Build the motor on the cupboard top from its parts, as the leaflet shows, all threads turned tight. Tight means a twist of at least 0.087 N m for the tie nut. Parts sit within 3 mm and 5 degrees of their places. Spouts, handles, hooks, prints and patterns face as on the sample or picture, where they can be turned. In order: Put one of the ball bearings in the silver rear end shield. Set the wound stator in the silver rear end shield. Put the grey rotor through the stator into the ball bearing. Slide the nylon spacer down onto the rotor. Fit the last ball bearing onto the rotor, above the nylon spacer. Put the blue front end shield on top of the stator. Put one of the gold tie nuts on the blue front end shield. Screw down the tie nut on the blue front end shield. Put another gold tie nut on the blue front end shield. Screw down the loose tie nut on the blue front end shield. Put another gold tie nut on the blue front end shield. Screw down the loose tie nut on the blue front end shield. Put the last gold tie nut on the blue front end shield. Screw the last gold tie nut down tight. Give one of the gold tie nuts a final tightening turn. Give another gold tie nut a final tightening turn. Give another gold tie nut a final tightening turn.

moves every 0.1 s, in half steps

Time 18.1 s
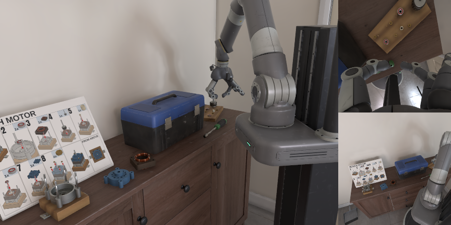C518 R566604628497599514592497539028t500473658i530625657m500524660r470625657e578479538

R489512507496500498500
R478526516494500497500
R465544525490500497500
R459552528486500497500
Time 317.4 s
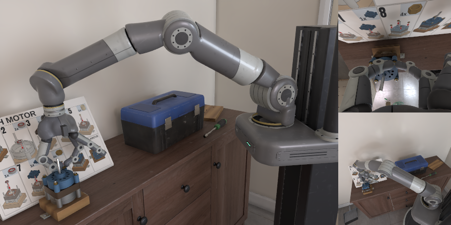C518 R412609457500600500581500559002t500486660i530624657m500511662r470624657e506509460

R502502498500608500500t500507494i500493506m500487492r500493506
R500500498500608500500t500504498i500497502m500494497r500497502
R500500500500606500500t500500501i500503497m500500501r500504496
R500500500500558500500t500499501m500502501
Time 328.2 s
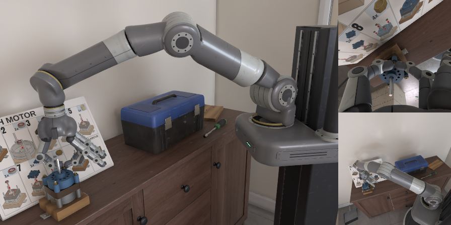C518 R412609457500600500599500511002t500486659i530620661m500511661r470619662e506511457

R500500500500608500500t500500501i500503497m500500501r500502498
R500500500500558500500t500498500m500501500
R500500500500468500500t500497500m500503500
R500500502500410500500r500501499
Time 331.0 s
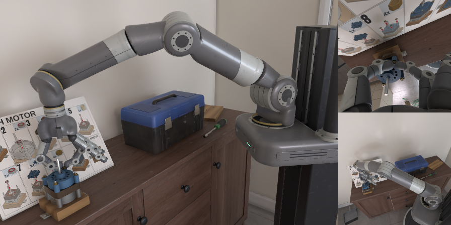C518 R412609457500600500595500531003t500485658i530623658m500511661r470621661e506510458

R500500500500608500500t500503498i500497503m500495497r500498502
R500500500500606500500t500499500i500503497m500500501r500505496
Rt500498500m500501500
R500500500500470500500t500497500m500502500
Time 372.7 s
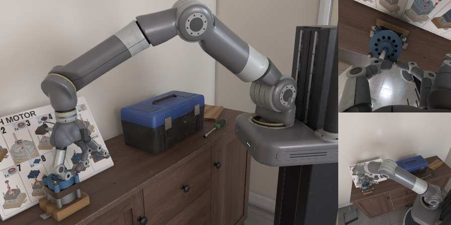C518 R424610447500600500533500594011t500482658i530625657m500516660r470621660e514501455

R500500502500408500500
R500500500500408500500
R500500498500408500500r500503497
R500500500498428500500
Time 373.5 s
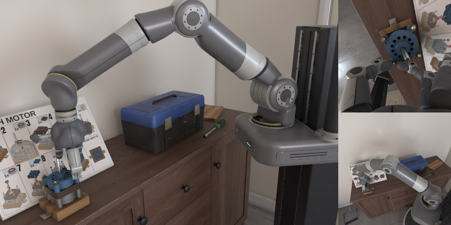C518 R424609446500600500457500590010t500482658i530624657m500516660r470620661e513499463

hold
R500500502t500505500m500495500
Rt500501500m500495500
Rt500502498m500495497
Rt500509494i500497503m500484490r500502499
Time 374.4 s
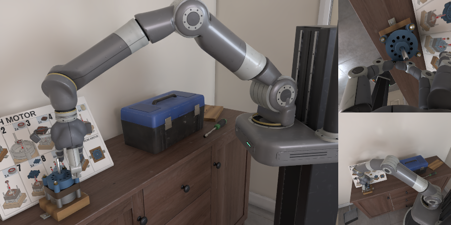C518 R424609447500600500462500593002t500486658i530615665m500511661r470615665e513499463

R500502500500568500500i500492505r500494504
R500502502500576500500i500492505m500470477r500494504
R500502500500576500500i500492505r500495503
R502502500500576500500i500492505r500495503
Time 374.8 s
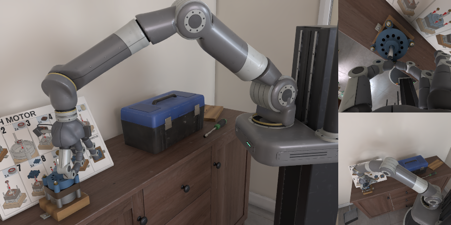C518 R424609447500600500516500599003t500486659i530606671m500512661r470608670e514500458

R502502500500558500500t500520485i500492504r500495503
R500502500502526500500
R500502500i500496502r500496502
R500502500500500500500i500496502
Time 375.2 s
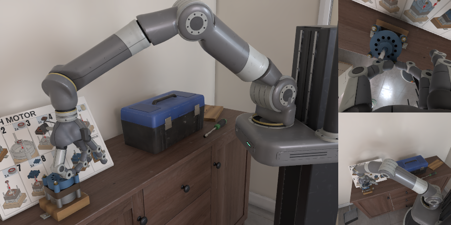C518 R424609447500600500542500591003t500485660i530598675m500512661r470603673e514500456

hold
Rr500498501
Rt500511493i500500499m500483490r500499500
Rt500499500i500502499m500499500r500501500
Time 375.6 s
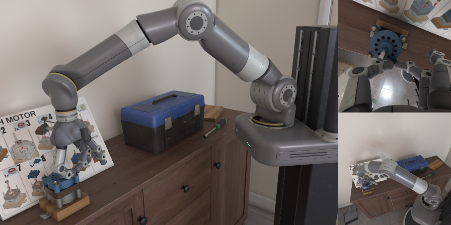C518 R424609447500600500542500591003t500485660i530595676m500512661r470600674e514500456

Rt500498500m500501500
Rt500497500m500503500r500501500
Rt500496500m500505500
Ri500509495r500507495
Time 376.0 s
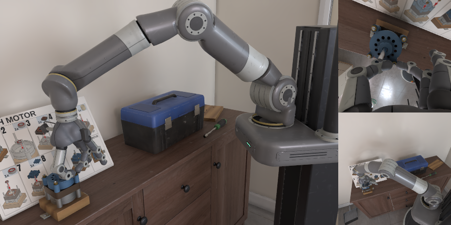C518 R424610447500600500542500591009t500482660i530598675m500515661r470602674e514500456

Rt500498499i500517490m500502499r500511493
Rt500500499i500516490r500513491
Ri500516489r500513490
Rt500501499i500512491r500511491
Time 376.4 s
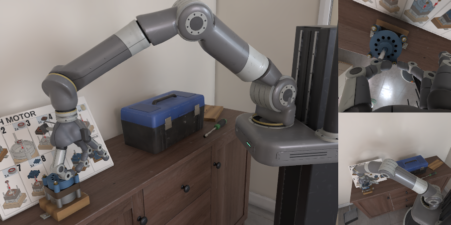C518 R424610447500600500541500591011t500481659i530618663m500516660r470617663e514500456

Ri500509493r500509492
Rr500506495
Ri500502498
R500490500t500499500
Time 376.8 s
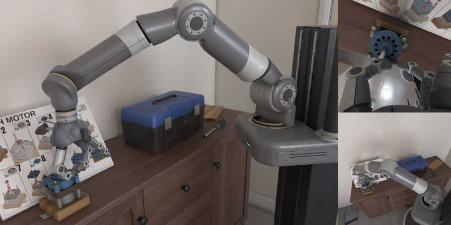C518 R424609447500600500541500591011t500482658i530624658m500516660r470625657e514500456

R500474500
R498466500500490500500i500503497
R496470500500474498500
R494478499500466498500
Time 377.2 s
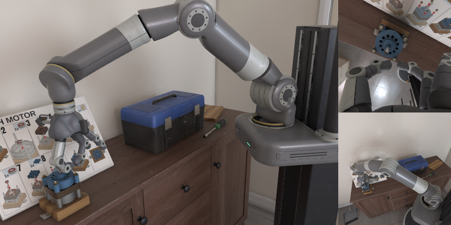C518 R424603446500600500529500596012t500481658i530622659m500516660r470625657e515499457

R492482501500464500500
R494482499500462500500
R494484499500462500500
R494486499500464500500
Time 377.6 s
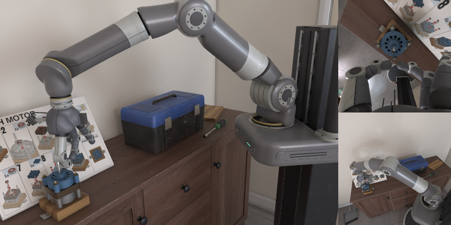C518 R422599446500600500500500600012t500481658i530622659m500516660r470625657e515498459

R494486501500464500500
R496486500500464500500
R496488500500464500500
R496490500500464500500
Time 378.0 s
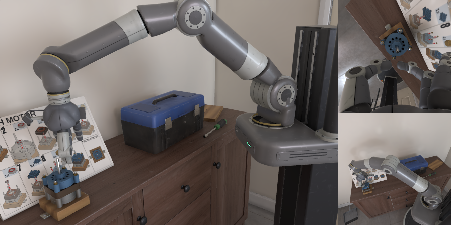C518 R421596446500600500472500596012t500481658i530622659m500516660r470625657e514498462

R496490500500464500500
R494488499500464500500
R494488501500464500500
R496492502500472500500
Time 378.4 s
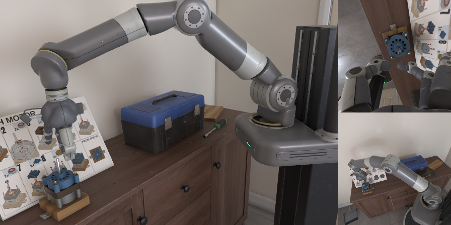C518 R420594446500600501447499585012t500481658i530622659m500516660r470625657e514498464

hold
R500498500500498500500
R500500500
hold
R500498500500492500500
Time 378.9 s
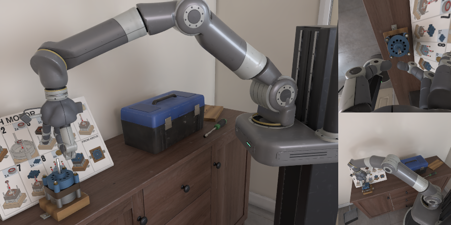C518 R420594446500600501444499583012t500481658i530622659m500516660r470625657e513498464

R498494500500476500500
R494490499500466500500
R494490499500464500500
R494490499500464500500
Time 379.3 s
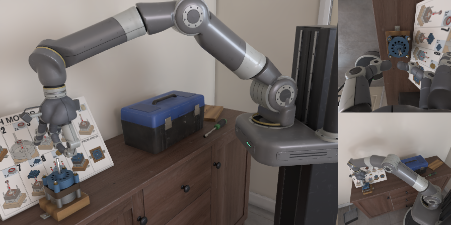C518 R419592446500600500427499568012t500481658i530622659m500516660r470625657e513498465

R494490499500462500500
R494492501500462500500
R492494501500464500500
R492492499500464500500
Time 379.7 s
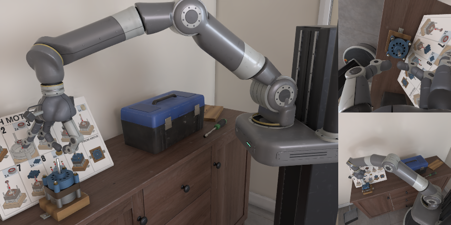C518 R417590446499600500410499544012t500481658i530622659m500516660r470625657e512499467

R492494499500464498500
R490496499500464500500
R490498499500464500500
R492500499500464500500
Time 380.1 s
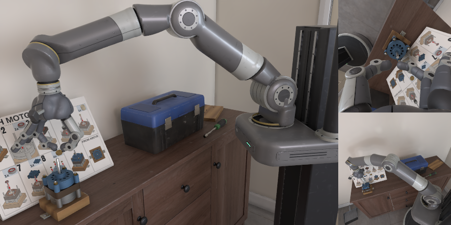C518 R415589446500600500401500516012t500481658i530622659m500516660r470625657e510501469

R490500499500464500500
R488500501500464500500
R488500501500464500500
R490500499500464500500
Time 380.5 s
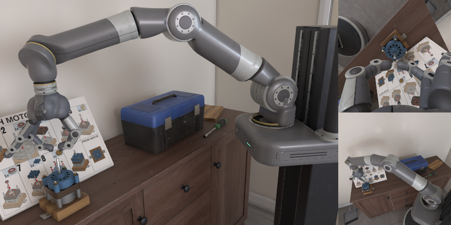C518 R413589446500600500401500488012t500481658i530622659m500516660r470625657e507504470

R490498497500462500500
R490498499500462500500
R490502501500464500500
R490504501500464500500
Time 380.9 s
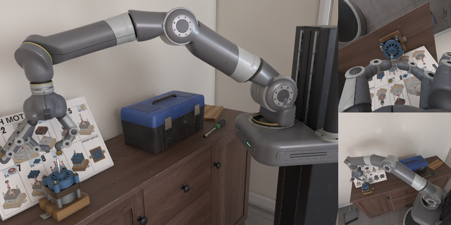C518 R410589446500600500409500459012t500481658i530622659m500516660r470625657e505506471

R490502499500464500500
R492504499500464500500
R492508499500464500500
R492508499500464500500
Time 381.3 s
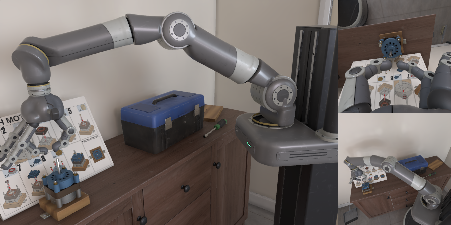C518 R408590445500600500424500435012t500481658i530622659m500516660r470625657e503509471

R494508499500464500500
R494508499500464500500
R494508501500464500500
R494510499500464500500
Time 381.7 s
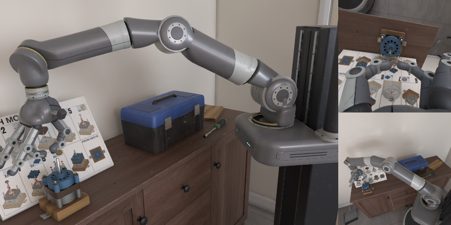C518 R407592445500600500445500416012t500481658i530622659m500516660r470625657e502512472

R496510500500464500500
R496510500500464500500
R494510499500462500500
R494510499500462500500
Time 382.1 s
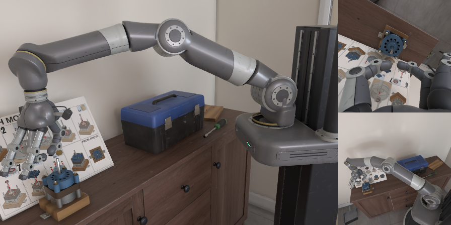C518 R406594445500600500472500404012t500481658i530622659m500516660r470625657e500514473

R496510500500464500500
R496510500500464500500
R494510499500464500500
R494512501500464500500
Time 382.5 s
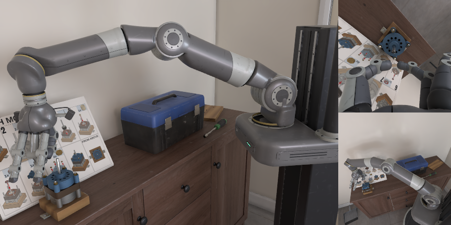C518 R405597445500600500501500400012t500481658i530622659m500516660r470625657e499517473

R496512502500464502500
R496512500500464502500
R496512498500464500500
R494514499500464500500
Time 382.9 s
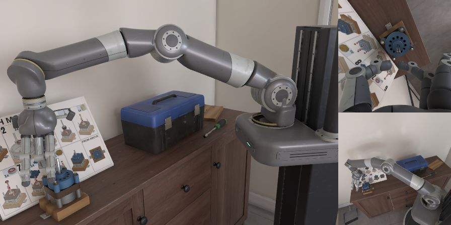C518 R404599445500600500529500404012t500481658i530622659m500516660r470625657e498519474

R494514499500464500500
R494512499500464500500
R496516500500464500500
R496518500500464500500
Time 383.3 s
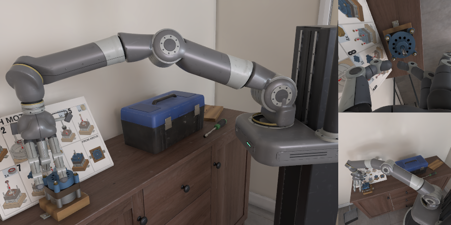C518 R403603445500600500555500416012t500481658i530622659m500516660r470625657e496522474

R496518502500464500500
R496522500500468500500
R498528500500478500500
R498524500500490500500
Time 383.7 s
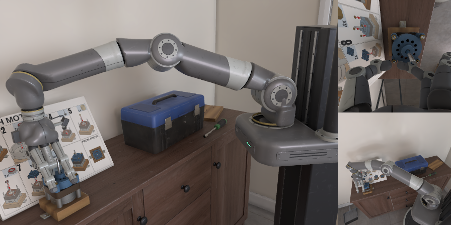C518 R402608445500600500573500432012t500481658i530622659m500516660r470625657e495525474

R500510500
hold
hold
hold
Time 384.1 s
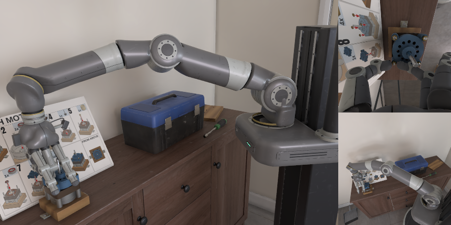C518 R402609445500600500574500433012t500481658i530622659m500516660r470625657e495525475

R500500500500542500500
R500500500500584500500
R498500500500598500500e500500496
R498500500500590500500
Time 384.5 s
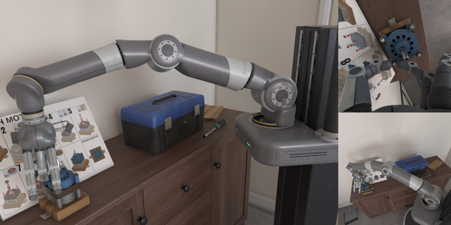C518 R402610445500600500531500405012t500481658i530622659m500516660r470625657e495525474

R500500500500554500500
R500498500500518500500
R500498500
Rt500505500i500503498m500496500
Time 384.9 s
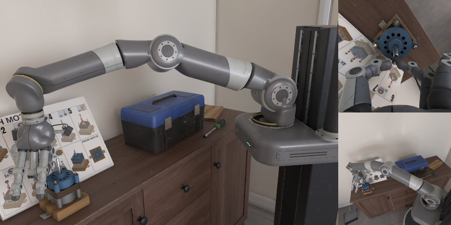C518 R401609445500600500507500400012t500481658i530622659m500516660r470625657e495525473

Rm500495500
Rt500505500m500495500
Rt500505500m500495500
Rm500499500
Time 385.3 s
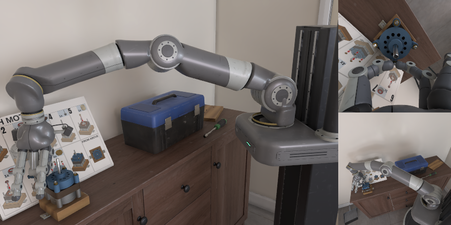C518 R401609445500600500507500400002t500486659i530624657m500512661r470625657e495525473

Rt500502498i500500501m500494497r500499501
Rt500509493i500494505m500483489r500494505
Rt500515488i500493506m500473480r500493506
R500500500500504500500t500518487i500490508m500471478r500492506
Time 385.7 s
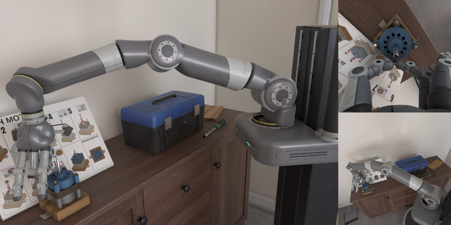C518 R401609445500600500507500400002t500486658i530616665m500512661r470619662e495525473

R500500500500524500500t500519487i500494505m500469477r500492506
R500500500500546500500i500496503r500492506
R500500500500556500500i500498501r500492505
R500502500500556500500i500498501r500492505
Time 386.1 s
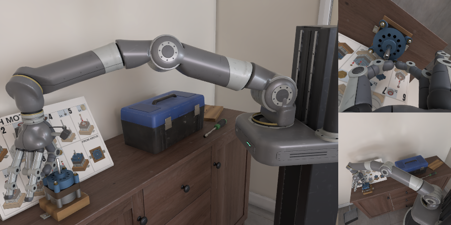C518 R401609445500600500472500404002t500486659i530609669m500512661r470609669e495525472

R500502500500556500500i500498501r500492505
R500502500500552500500i500495503r500492505
R500502500500532500500i500494503r500492504
Ri500495503r500493504
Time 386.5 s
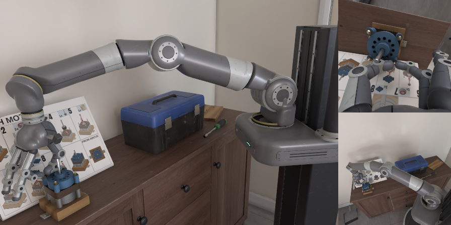C518 R401609445500600500444500417002t500486659i530604672m500512661r470599674e495525471

Ri500495502r500494503
Ri500495502
Rt500514490i500498501m500476483
Rt500505497i500502499m500491495r500501499
Rt500499500i500504499m500501500r500502499
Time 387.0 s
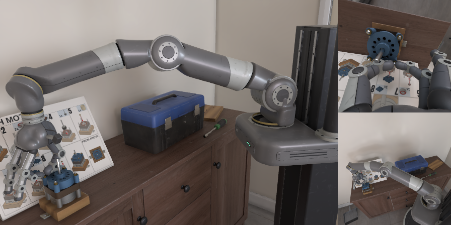C518 R401609445500600500445500417002t500486659i530600674m500511661r470595676e495525471

Rt500498500m500502500
Rt500496500m500504500
Rt500495500i500499500m500505500r500501500
Ri500502498r500504498
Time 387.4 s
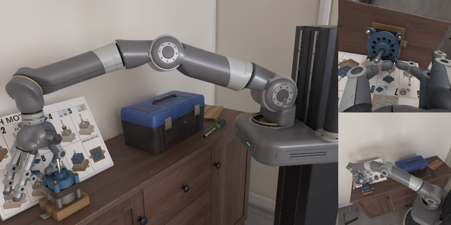C518 R401610445500600500445500417009t500483659i530603673m500515661r470598675e495525471

Rt500498500i500509494r500515491
Rt500500499i500514491m500500499r500516490
Ri500514490r500516489
Ri500510492r500513490
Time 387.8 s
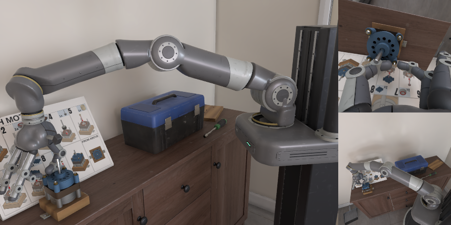C518 R401610445500600500445500417011t500481658i530616664m500516660r470613666e495525471

Rr500510492
Ri500505496r500507495
R500498500500494500500i500503497r500504497
R502498500500460500500i500505496
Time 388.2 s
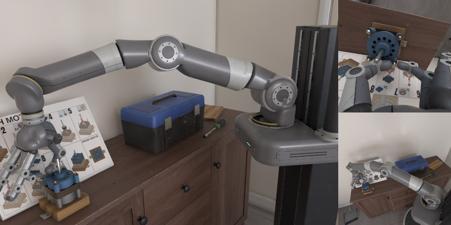C518 R401610445500600500446500416011t500481658i530619662m500516660r470625657e495525471

R502500502500424500500i500505495
R500500502500410502500i500505496r500502498
R500500500500408500500
R500500500500408500500
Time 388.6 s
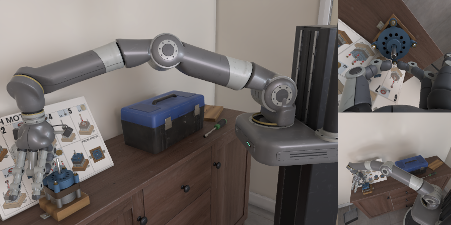C518 R402609445500600500508500400011t500481658i530625657m500516660r470623659e495525473

R500502500500414500500
R502500500500448500500
R502498500500484500500
hold
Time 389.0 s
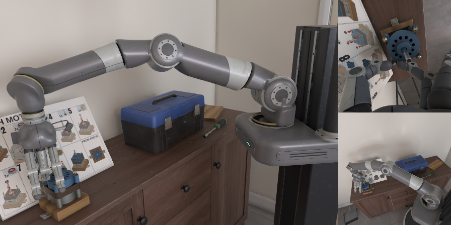C518 R402609445500600500548500412011t500481658i530625657m500516660r470623659e495525474

Rt500504500m500496500r500502498
Rt500505500m500495500
R500500500m500495500
Rt500504500m500495500
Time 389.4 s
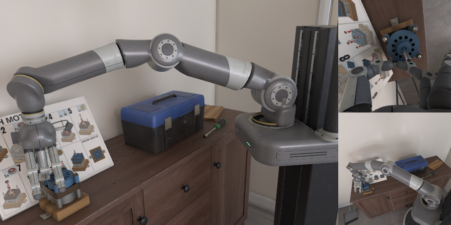C518 R402609445500600499548500412003t500485658i530625657m500512660r470622659e495525474

Rt500504500m500498500
Rt500505497i500498502m500489494r500501499
Rt500511491i500495505m500479485r500498502
Rt500517487i500492507m500471477r500494505
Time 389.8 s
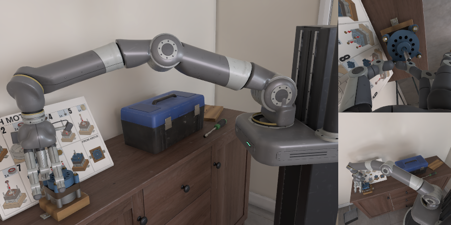C518 R402609445500600500547500412002t500486658i530622660m500512661r470620661e495525474

R500502500500504500500i500492507r500492506
R500500500500532500500t500518487i500492506m500470477r500492506
R500500500500562500500i500492506r500494504
R500500500500574500500i500493505r500498501
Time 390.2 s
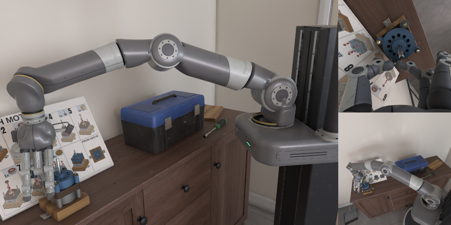C518 R402609445500600500518500402002t500486658i530612667m500512661r470607671e495524473

R500500500500574500500i500493505
R498500500500574500500i500496503r500503498
R498502500500570500500
R500502500500544500500i500500499m500469477r500504497
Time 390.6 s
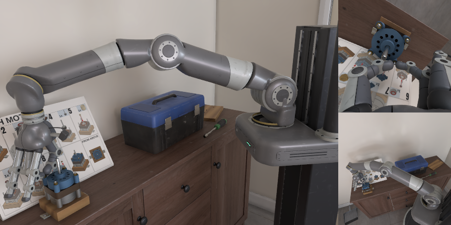C518 R401609445500600500466500406003t500486659i530607671m500512661r470605672e495524471

R500502500500516500500
hold
hold
Rt500515490i500505497m500475484r500505497
Rt500505497i500502499m500491495r500502499
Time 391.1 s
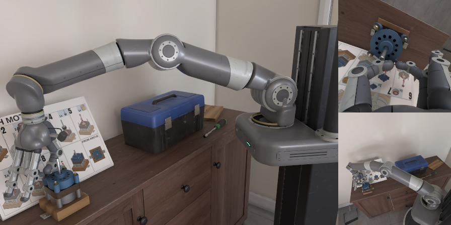C518 R401609445500600500463500407003t500485659i530602674m500512661r470603674e496524471

Rt500499500i500501500m500501500r500501500
Rt500498500m500502500
Rt500496500m500504500
Rt500495500m500505500
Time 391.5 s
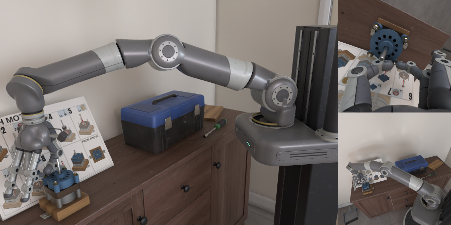C518 R401610445500600500463500407007t500484659i530603673m500514661r470603673e495524471

Rt500497500i500507496m500503500r500507496
Ri500514490m500501499r500514490
Rt500500499i500516488r500512491
Rt500501499i500514489r500511492
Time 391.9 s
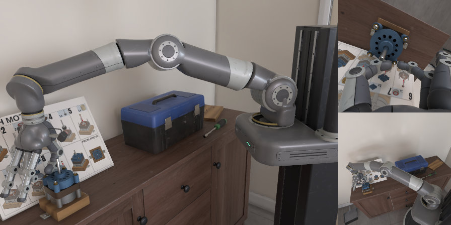C518 R401610445500600500463500407012t500481658i530614665m500516660r470613666e496524471

Rr500510492
Ri500505495
Ri500503497r500505496
R500496500t500496500m500504500
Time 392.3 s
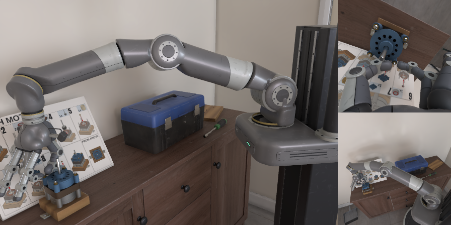C518 R401610445500600500463500407011t500482658i530623658m500516660r470623658e496524471

R500484500t500491500m500509500
R502466500t500491500
R502438502
R504420502t500498500r500502498
